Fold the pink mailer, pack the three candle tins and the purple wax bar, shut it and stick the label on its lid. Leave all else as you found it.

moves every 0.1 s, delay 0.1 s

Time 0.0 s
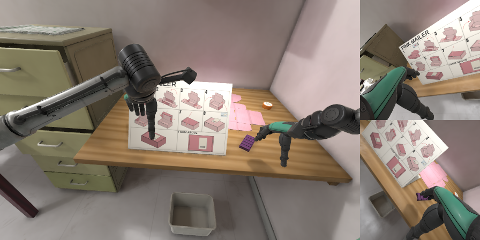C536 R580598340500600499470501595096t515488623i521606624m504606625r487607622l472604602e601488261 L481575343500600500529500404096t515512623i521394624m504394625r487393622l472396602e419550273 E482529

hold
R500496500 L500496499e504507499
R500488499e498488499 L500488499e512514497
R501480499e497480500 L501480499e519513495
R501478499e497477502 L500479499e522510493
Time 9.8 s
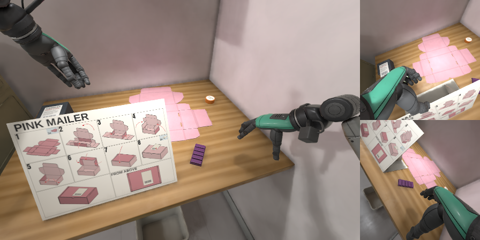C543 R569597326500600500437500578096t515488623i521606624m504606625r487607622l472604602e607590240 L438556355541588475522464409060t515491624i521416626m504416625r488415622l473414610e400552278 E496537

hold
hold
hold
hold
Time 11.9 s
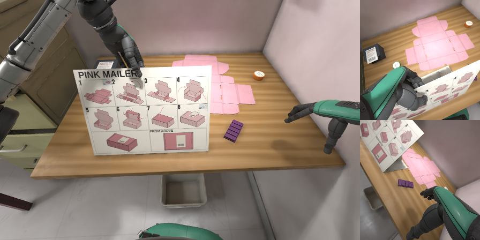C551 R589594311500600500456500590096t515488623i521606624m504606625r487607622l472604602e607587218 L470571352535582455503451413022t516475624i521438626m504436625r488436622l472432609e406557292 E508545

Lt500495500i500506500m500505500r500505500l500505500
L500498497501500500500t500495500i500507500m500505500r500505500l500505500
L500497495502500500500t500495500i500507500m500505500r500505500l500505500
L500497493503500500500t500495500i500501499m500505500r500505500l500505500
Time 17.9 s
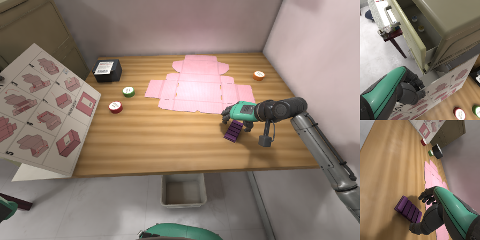C551 R554623341515596524416500554062t515508625i521586626m504585625r488585622l473586609e594593241 L368569343549580534586450494000t515462625i521447625m504448625r488450620l473450609e375518240 E508545

R502507502485500510500t500510500i500489500m500488500r500488500l500489500 L497490499t500501500i500498500m500498500r500497500l500497500
R501510501490500506500t500509500i500488500m500488500r500488500l500489500 L498477493500501500500t500502500i500498500m500498500r500497500l500497500
R500513500t500510500i500487500m500488500r500488500l500488500 L502467487500503502500t500505500i500495500m500493500r500493500l500494500
R500509499t500510500i500487500m500489500r500489500l500490500 L513467487500507505500t500511500i500489500m501487499r500490501l499484501
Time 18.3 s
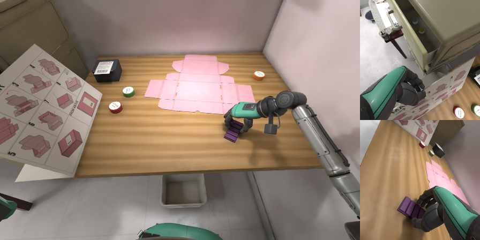C551 R554627341504600506416500554034t515521625i521571626m504569625r488569622l472571609e592592247 L367563341549581533586450494004t515464624i521444625m504445626r488446620l473447609e375517238 E508545

Rt500511499i500493499m500495500r500494500l500495500 L524474489500510507500t500515500i500485500m500484500r500485501l499480501
Rt500502500i500497499m500497500r500497500l500497500 L529479492500512508500t500513500i500486500m500486500l500487501
Rt501505498i500494498m500500499r500496500l500495500 L528481494500512508500m500492500r500489500l500490500
Rt501510497i500491498m500499499r500496500 L518489497500508505500
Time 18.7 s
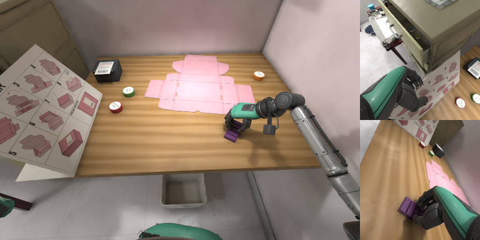C551 R554628341503600507416499554023t515526625i521566626m504561625r488561622l472563609e591592247 L376552337545585527589459480036t515479624i521428625m504427625r488431621l472428610e376513234 E508545

Rt501515496i500488497m500498499 L507496499l500496499
hold
hold
hold
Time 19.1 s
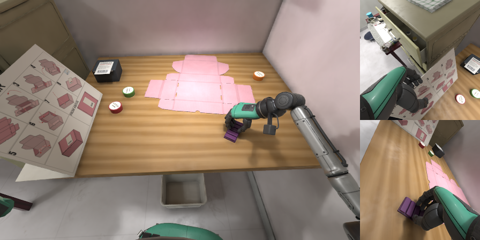C551 R554628341503600507416499554022t515526624i521566626m504560624r488558622l472559609e591592247 L379550336543587525589462476040t515481624i521426625m504426625r488426621l472423609e376512233 E508545

hold
L501500501
L501500502
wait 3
R501501498499498499500t501511497i499491498m500503501r500503500l500503501
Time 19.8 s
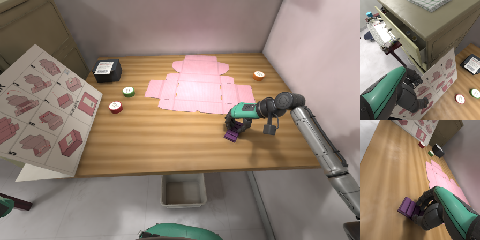C551 R554628341503600507416499554021t515526625i521566626m504559624r488558622l472559609e591592247 L380550336544587525589462476040t515481624i521425625m504426625r488425621l472423609e376512233 E508545

R501497498499497499500t500499500i500503500m500513502r500511501l499512502
R501496499500497499500t501484501i500516500m500519502r500523501l500523501
R500498500t500476501i500523500m500522500r500526500l500521500
R500503499m500516499l501515498 L500499499
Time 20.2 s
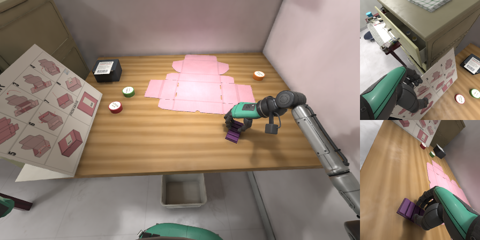C551 R554627341503600506415500552023t515528624i521566626m504567626r488565623l471567611e592592247 L379550336543587525589462476040t515481624i521425625m504426625r488425621l472423609e376512233 E508545

R500508500l501509498
R500511500r500503499
R500511500
hold
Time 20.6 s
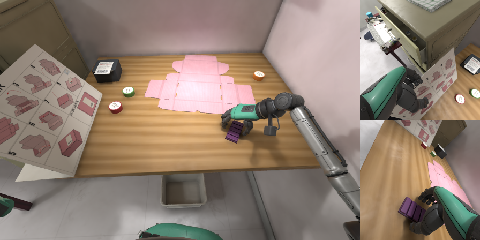C551 R554630341504600507414500551065t515506625i521587626m504587625r488588622l473588610e591592247 L379550336543587525589462476040t515481624i521425625m504426625r488425621l472423609e376512233 E508545

R500502500
hold
hold
R500501500t500503500i500498500m500497500r500497500l500498500
R500500500t500509500i500492500m500492500r500491500l500493500
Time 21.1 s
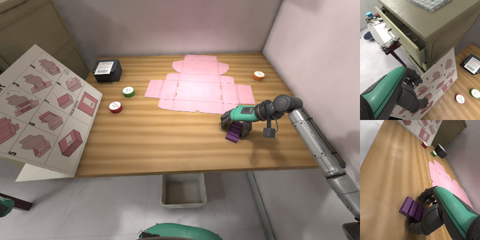C551 R554631341503600507414499551066t515506624i521587625m504587625r487588622l472590609e591592247 L380550336543587525589462476040t515481624i521425625m504426625r488425621l472423609e376512233 E508545

Rt500512500i500488500m500488500r500488500l500489500
Rt500511500i500488500m500488500r500488500l500489500
Rt500510500i500488500m500488500r500488500l500489500
Rt500502500i500487500m500495500r500488500l500489500
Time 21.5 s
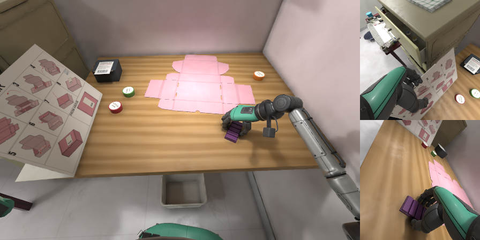C551 R554631341503600507414499551048t515515625i521579626m504577625r488578622l473580609e591592247 L380550336543587525589462476040t515481624i521425625m504426625r488425621l472423609e376512233 E508545

Ri500499499m500500499r500499500l500497500
Rt500508499i500499499m500501499r500499500
R502499500500501500500r500501500 L504501501500502501500
R508486503500502500500t500511499i500497500m500498500l500499500 L521506502501508504500
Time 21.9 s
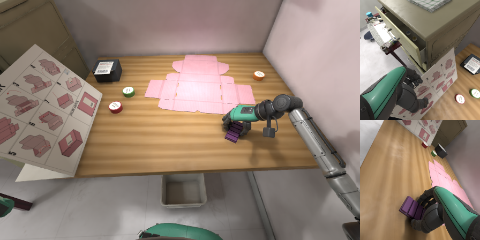C551 R554631341504600507414500551043t515515625i521573625m504573625r487571622l472571609e591592247 L380550336543587525589462476040t515481624i521425625m504426625r488425621l472423609e376512233 E508545

R516475507500504500500m500497500r500498499 L540511503502515507500
R528479513500508500500i500494499m500495499r500497499l500497500 L550514504502519509500
R537491516500511500500t500509498i500493499m500494499 L552515505502520510500
R542498518500512500500t500511498i500492499l500498500 L551516509503520510500
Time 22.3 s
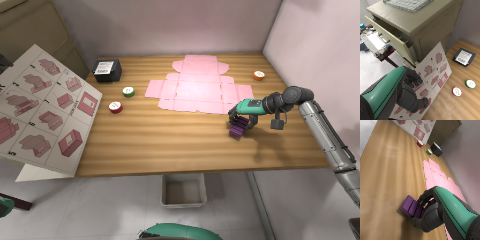C551 R561624343504600506418500557039t515519625i521574626m504573625r487570622l472570609e594590249 L393555337540590519586470459040t515481624i521425625m504426625r488425621l472423609e376513234 E508545

R542499519500512500500t500513498r500499500 L549518513503520509500
R542499519500512500500 L546521518502520509500
R542500519500512500500t501515497i500492498m500494498r500499500 L544522521502520509500
R542500519500511500500 L542523523503520508500
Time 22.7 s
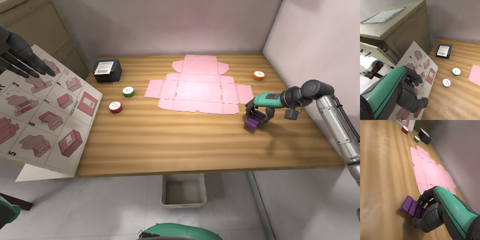C551 R578623351505600505429500570038t515519625i521573626m504572625r487568621l472568610e596586252 L413562342531595512574484434040t515481624i521425625m504426625r488425621l472423609e374522246 E508545

R542500519501511499500 L542523524503519508500e517573546
R542499518501512499500 L543523524503519509500
R541501517500512499500 L545522523503520510500
R535510515500510500500 L544522522503520509500
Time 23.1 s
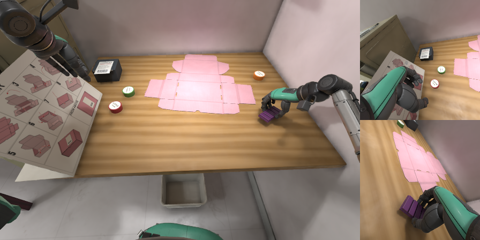C551 R597623359506600505442499581038t515519624i521572625m504572625r487568621l472568610e597581257 L431572351521597508553495416040t515481624i521425625m504425625r488425621l472423609e381550264 E508545

R526519511500508500500 L544523523503519509500
R514518506 L543524523503519509500
R505512502 L543523523502520509500
R500507500 L542523522502520509500
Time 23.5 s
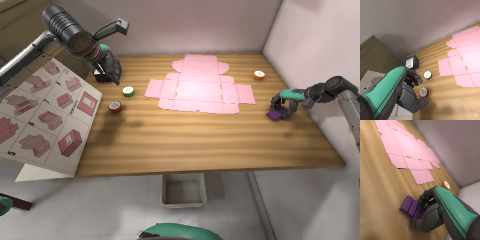C551 R608628363505600503451500587038t515519624i521572625m504572625r487568621l472568610e596577263 L447580360511599507531503405040t515481624i521425625m504425625r488425621l472423609e392562277 E508545

L540522521503518508500
L526515514502511505500
R500505499499500500500 L510506506501504502500
L500501501
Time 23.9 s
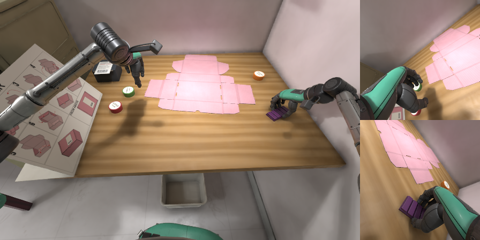C551 R608629364506600505452499587038t516518624i521572625m504571625r487567621l472568610e595577263 L464589369499600509502509400040t515481624i521425625m504425625r488425621l472423609e403567286 E508545

hold
Rt499516497m501495499r500501501
hold
Rt499508499i500496500m500497500 L502505505500503500500t500506500i500494500m500494500r500494500l500495500
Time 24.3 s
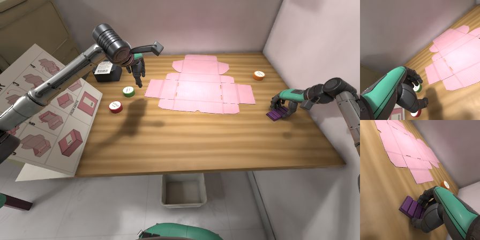C551 R609629364507600505452499588038t516518624i521572625m504571625r487567621l472568610e596577263 L465589369499600509502509400040t515481624i521425625m504425625r488425621l472423609e403567286 E508545

R499503498t501500500i499500500m499500500r499500500 L504512514501508500500t500511500i500489500m500489500r500488500l500489500
R499497499t500499500i500501500m499501500r500501500l500501500 L506519521502512499500t500516500i500485500m500485500r500484500l500486499
R500485499t500498500i500501500m500502500r500502500l500502500 L506520523502513499500t500517500i500484500m500483500r500484500l500486497
R500468500t500498500i501502500m500502500r500503500l500503500 L506520522502513499500r500489500
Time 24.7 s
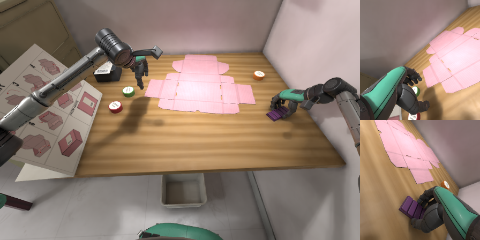C551 R608629364506600504452499588041t516517625i521573625m503573625r487567621l472568610e596577263 L466594374501599510492511401061t515491624i521415625m504415625r487414621l472412609e404568286 E508545

R500454499t500496500i500505500m500505500r500507500l500507500 L506519521502513499500i500494500m500494500
R490459503501502501500t499492500i500510500m500510500r500514501l500517500 L506519521502514500500l500498499
R474478511502505503500t499488500i500514500m500514500r500519501l500517500 L506519521503514500500
R461494517503508504500t499485500i500516500m501517500r500518501l501516498 L506520522503513499500
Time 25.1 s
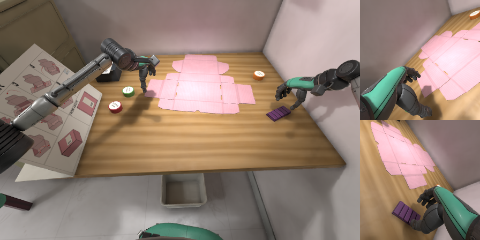C551 R607613365506600505453499588051t516513625i521579626m503578625r487576621l472578610e598575262 L469602383503599512473512405085t515503624i521403625m504403625r487403621l472403606e408569288 E508545

R457498519504509504500t500488500i500513500m501513500r500514500l501510497 L506521523502513499500
R457498519504509504500l500508497 L504516518502510499500
R458498518504509504500
R457498518505509504500 L500501501501501500500
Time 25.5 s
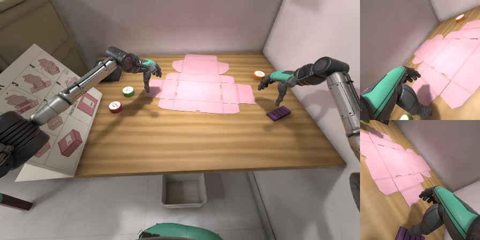C551 R590612372501600509464492593084t515497625i521596626m504596626r487596622l473595607e592579264 L471610392507599514456515411085t515503624i521403625m504403625r487403621l472402606e414570291 E508545

R457498518505509504500r501501500
R467498514504507504500
R484498507502504502500r500501500
hold
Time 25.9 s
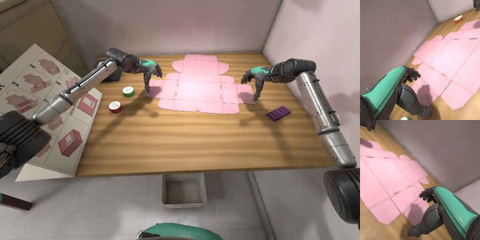C551 R573611380497599516476484596085t515497625i521597626m504596625r488597622l472597606e584582267 L472610392507599515456516412085t515503624i521403625m504403625r487403621l472402606e414570291 E508545

R501500500
hold
hold
hold
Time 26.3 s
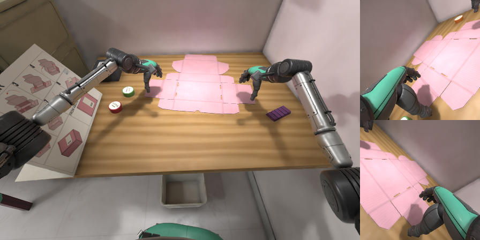C551 R572611380496599516478483596085t515497625i521597626m504596625r487597622l472597606e583582267 L471610392507599515456516412085t515503624i521403625m504403625r487403621l472402606e414570291 E508545

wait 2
L499499499
hold
L500500499
hold
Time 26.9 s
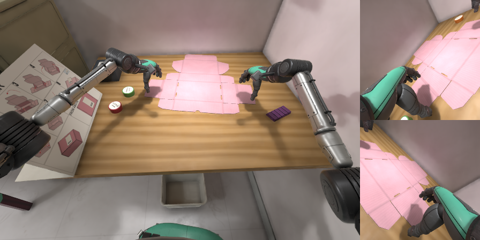C551 R572611380496599516478483596085t515497625i521597626m504596625r487597622l472597606e583582267 L471610392507599515456516412085t515503624i521403625m504403625r487403621l472402606e414570291 E508545

Ll500501500
Lt500501500i499499500m500506499r500501500
Lt500504500i497496500m500527492r500517498l501507503
Lt500507499i496493499m501547471r501546482l504533502
Lt500507499i496494499m502543455r502552458l507555482
Lt500505499i497496499r503535453l505547458
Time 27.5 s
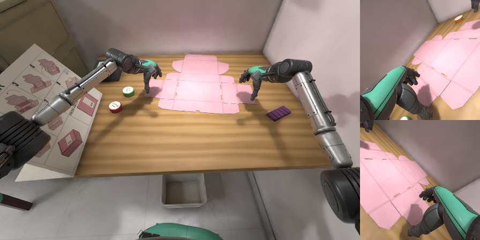C551 R572611380496599516478483596085t515497625i521597626m504596625r487597622l472597606e583582267 L471611392507599515456516412076t515507624i518398625m504434614r488426617l474415610e414570291 E508545

Lr501511469l502521454
Lm500502493r501501488l500502473
Lm500500495r500500497
Lr500500495l501499497
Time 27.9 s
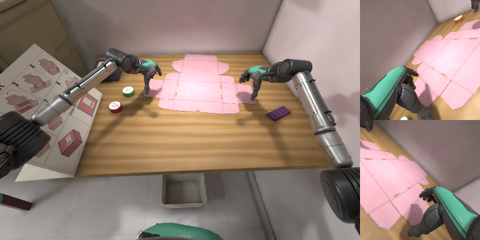C551 R572611380496599516478483596085t515497625i521597626m504596625r487597622l472597606e583582267 L471610392507599515456516412071t515512623i515395624m506457578r490460571l478462562e414570291 E508545

hold
Rt500499500i498502500m500489498r500495500 Lr500500498
Rt500496499i496505499m500467488r500475495l502486504 Lr500500499
Rt500493499i495507499m501452465r501451476l505456498
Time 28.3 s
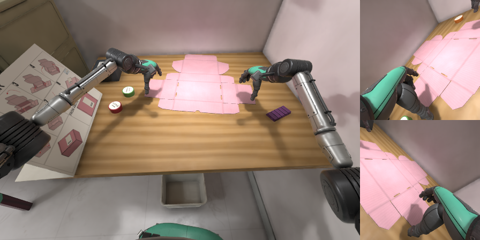C551 R572611380496599516478483596085t515497625i521597626m504596625r487597622l472597606e583582267 L471610392507599515456516412072t515512623i515394624m506457574r490460566l479461559e414570291 E508545

Rt500493498i496506498m502464458r503451452l507443473
Rt500495499m502483465r503473455l505461452
Rr502493474l502488461
Rm500498493r500499493l499501480
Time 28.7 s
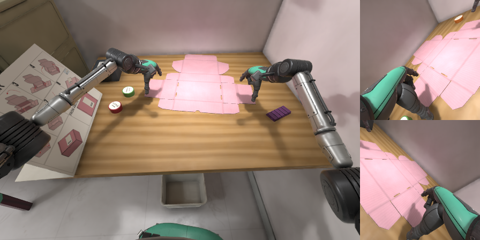C551 R572611380496599516478483596071t515489623i516605624m506545581r490540577l479538580e583582267 L471610392507599515456516412072t515512623i515394624m506457574r490460566l479461559e414570291 E508545

Rr500500498l501500496
Rm500500499r500500496l501500497
R500505500t500505502i500488502 L500504500t500495502i500512502e499498500
R499514500t500511502i500482498 L500511499t500489502i500517500
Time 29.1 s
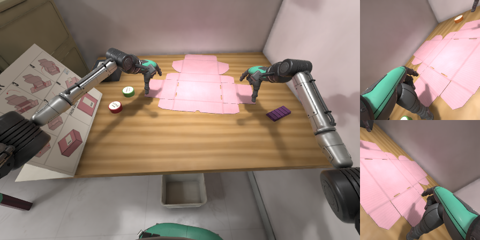C551 R572611380496599516478483596071t515488623i515605623m506543575r490540569l479538561e583582267 L471610392507599515456516412072t515512623i515394624m506457574r490460566l479461559e414570291 E508545

R499522500t500511501i500484494 L500517500i500516496
R498524501t500511500i500488487 L501520500t500489500i500512488
R498525502t500509495i501489486 L502519501t500491495i501511484
R498524503t500510489i501491490 L502519501t500491491i501510488
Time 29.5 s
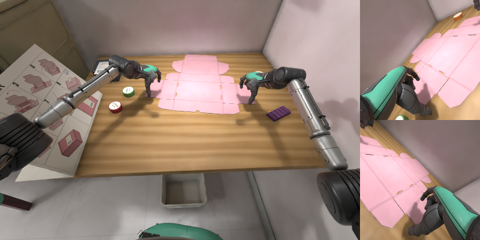C551 R572619381496599516478484596048t515500625i515584617m506544575r490540567l479539560e582583267 L471617392507599514456516412049t515500625i515416619m506457574r490460566l479461559e415571291 E508545

R498523503t500512483i500497495 L502519502t500490484i500503494
R498523503t501511486i500498499 L502519502t501489486i500502499
R498523502t500505498i500496499r500500499 L502519502t500492496i500503499
R499523500t500507503i502490497m500500497r500500497l500501498 L502519501t500492503i502511497m500500498r500499498l500500499
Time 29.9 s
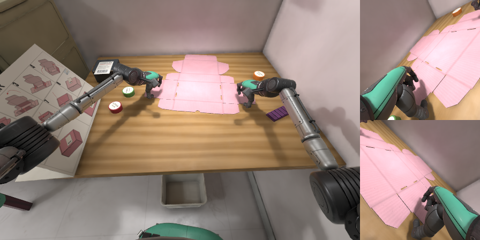C551 R571629382496599516478484596029t516516609i516576607m506544575r490540567l479539560e579584268 L472625393507599514456516412030t516486610i516424607m506457574r490460566l479461559e418574291 E508545

R500518499t500502498i500500501m500500499r500500499l500501500 L502520501t500499498i500501500m501500500r500499500l500501500
R500512499t500503497i500498500 L501522500m500500501
R500510500t501508496i501494498m500500498r500501498l500500498 L500519501i499495502m500500501r500500501l500500501
Rt502499500i500503500m500500501r500500501l500499501 L501510502t500500498
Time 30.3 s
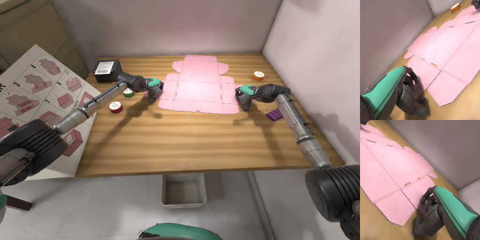C550 R571634383496599516478483596022t515520607i517571607m506544573r490540565l479540559e578584270 L473632394507599515456516412022t516480609i517429607m506457574r490460565l479461559e422576292 E508545

Rt502497501l500499501 Li500499500
Rt502495502i499507502 L500506501t501499500
Rt502495502 Lt501499500
R499506501 L502504502t501499500
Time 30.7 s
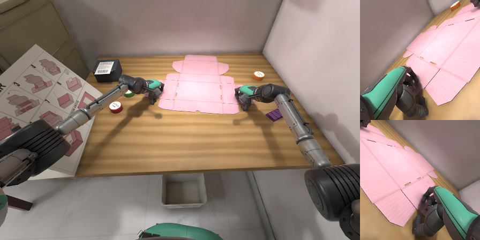C550 R571635383497599516478483596022t516522605i517574607m506544574r490540566l479539560e577583270 L473635394507599515456516412025t516481606i516426608m506457574r490460566l479461560e422576292 E508545

R497503505t502495501 L505502505
R494503508 L509502508t502500501
R490503509t503497501 L513502508
R489504503 L511502502
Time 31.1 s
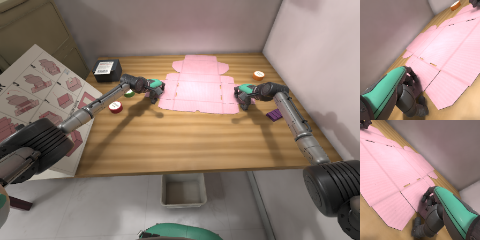C551 R570634385497599516478484596026t516517606i517574607m506544574r490540566l479539560e576582271 L475635395507599514456516412024t516480606i516426608m506457574r490460566l479461560e425576293 E508545

R493504493t503499501 L506502493t501501501
R495504482t505500500 L502502483500501499500
R496504472t506500500 L501502473
R496504467t506500500 L501501467t505502501
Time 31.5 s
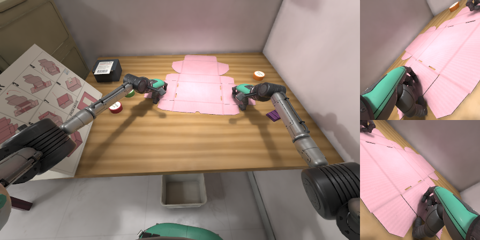C551 R567634382497599516477484596026t514518607i517574607m506544574r490540566l479539560e577584268 L477635393507599515455516412023t514479606i516426608m506457574r490460566l479461560e424577291 E508545

R496504465t506500500 L501501466500500500500t505502502e474506481
R496504465t507500500 L502502467t506502502
R496503466499501501500 L502502467
R496503466 L502502466t507502501
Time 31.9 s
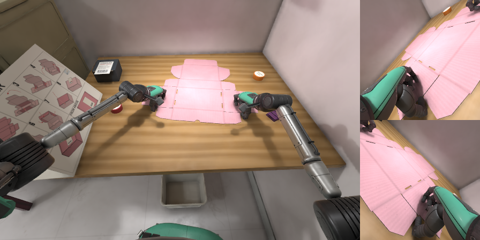C551 R567634369497599517477483596024t515519606i517574607m506544574r490540566l479539560e582593255 L476635380507599515455516412024t514480606i516426608m506457574r490460566l479461560e413579284 E508545

R495503465500501501500 L502502466500501500500
R495503465 L502502466t508502501
R495503465t506499501 L502502466
R495503465499501500500 L502503466499500499500t508501501
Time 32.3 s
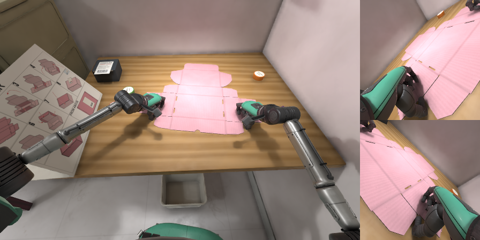C551 R566634355497599517478483596024t516520606i517574607m506544574r490540566l479539560e586598241 L476635367507599515454517413025t514481606i516426608m506457574r490460566l479461560e405580275 E508545

R495503465 L502503466
R495503466t506498501 L502503466
R495503466500501501500 L502502465
R495503465 L502502465500501500500
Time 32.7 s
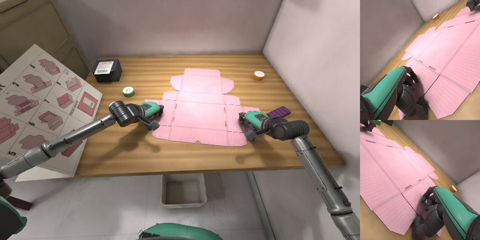C551 R566634341498599516479483596024t515520606i517574607m506544574r490540566l479539560e589599228 L475635354507599515453516413024t515481606i516426608m506457574r490460566l479461560e398580268 E508545

R495503465 L502503466
R495503469 L503503470e489495486
R495503475499501501500 L503503475
R499502481 L499502481t506501501
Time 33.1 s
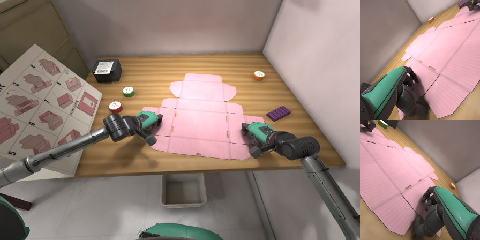C551 R565634328497599517479483596024t515519606i517574607m506544574r490540566l479539560e591599216 L474635341507599515452517414024t515480606i516426608m506457574r490460566l479461560e392578261 E508545

R506500484t506499501 L492500486
R509493488t505499501 L489492490
R507480492 L491479494
R504476507501497500500t498500500 L505475505499501500500t498501500
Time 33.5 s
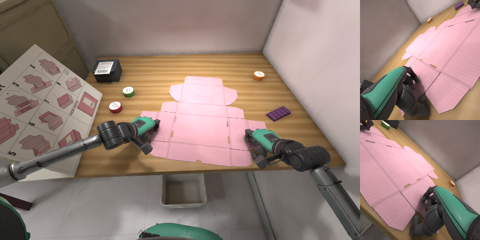C551 R566633321497599516480484597025t520519607i517574607m506544574r490540566l479539560e594597209 L471634335507599514452516414025t521481607i516426608m506457574r490460566l479461560e388574258 E508545

R502485528501491500500t496501499 L523484518497505500500t496500499
R503494545501487500500e507498547 L536492529495507499500t496499499
R503497551501486501500 L541494532495508499500
R502497550501485501500t499500500 L542494531495508499500
